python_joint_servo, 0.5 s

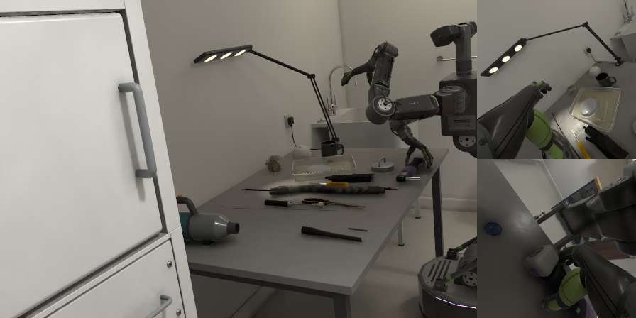R joints 61 32 -86 116 98 -82 -110, 245 -39 20, 6 32 -94, -99 -8 -9, 85, tips 15 -3 124, 21 98 125, 4 97 125, -12 97 121, -28 98 106. L joints 91 49 -37 124 75 -103 48, 420 187 433, 28 -8 -96, -92 25 -29, 96, tips 16 34 110, 21 -125 111, 4 -126 111, -13 -121 111, -30 -115 94. Torso joints 365. Base. Camera -306 2299 713, 54 -81 -23, -84 -53 -14
right.servo_j([1.057, 0.555, -1.504, 2.031, 1.703, -1.427, -1.926])
right.gripper.move(0.085)
right.move_thumb(0.015, -0.003, 0.124)
right.move_index(0.021, 0.098, 0.125)
right.move_middle(0.004, 0.097, 0.125)
right.move_ring(-0.012, 0.097, 0.121)
right.move_little(-0.028, 0.098, 0.106)
left.servo_j([1.596, 0.863, -0.642, 2.158, 1.311, -1.803, 0.839])
left.gripper.move(0.096)
left.move_thumb(0.016, 0.034, 0.110)
left.move_index(0.021, -0.125, 0.111)
left.move_middle(0.004, -0.126, 0.111)
left.move_ring(-0.013, -0.121, 0.111)
left.move_little(-0.030, -0.115, 0.094)
torso.move(0.365)
base.move(0.000, 0.000, 0.000)

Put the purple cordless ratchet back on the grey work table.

right.servo_j([1.101, 0.560, -1.502, 2.061, 1.740, -1.428, -1.898])
right.move_thumb(0.015, -0.002, 0.124)
right.move_index(0.021, 0.097, 0.125)
right.move_middle(0.004, 0.096, 0.125)
right.move_little(-0.028, 0.098, 0.105)
left.servo_j([1.599, 0.872, -0.659, 2.167, 1.317, -1.781, 0.846])
left.move_thumb(0.015, 0.032, 0.111)
left.move_index(0.021, -0.124, 0.112)
left.move_middle(0.004, -0.125, 0.112)
left.move_ring(-0.013, -0.125, 0.109)
left.move_little(-0.030, -0.120, 0.088)
